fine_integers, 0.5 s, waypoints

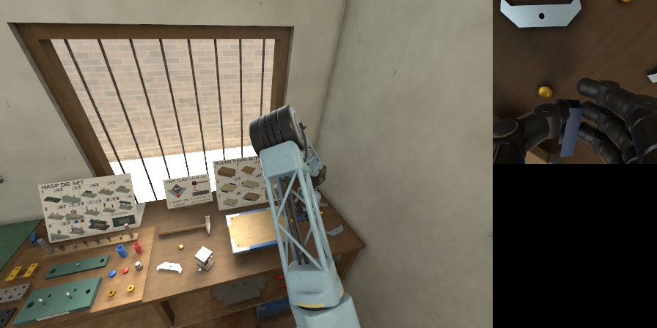R 643 -264 93, -1 0 -100, -74 -67 1, 8, tips 0 -15 175, 30 10 176, 0 16 178, -30 13 177. Base. Head -12 33. Camera 27 183 870, 82 -17 -55, -21 -98 0
64263,-26449,9281,28662,-12746,-167,806,0,-1540,17457,3034,1041,17634,0,1596,17814,-3034,1278,17729,0,0,0,-2117,5840

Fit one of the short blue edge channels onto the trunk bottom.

64428,-22516,6886,29123,-12084,39,0,0,-979,17207,3034,1098,17633,0,915,17586,-3034,1048,17622,46,0,1,-2123,5842
